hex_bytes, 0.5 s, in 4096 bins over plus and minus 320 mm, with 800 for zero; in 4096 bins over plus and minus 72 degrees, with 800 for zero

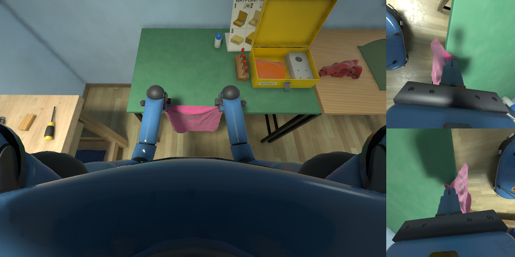R 159 770 431, 0 96 26, 0 26 -96, 2. L -158 770 431, 0 96 26, 0 -26 96, 2. Base. Head 0 69. Camera 834, 0 93 36, 100 0 0

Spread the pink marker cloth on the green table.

8017DA8287DF801801FDF80182382E819804800FF0800800800800800
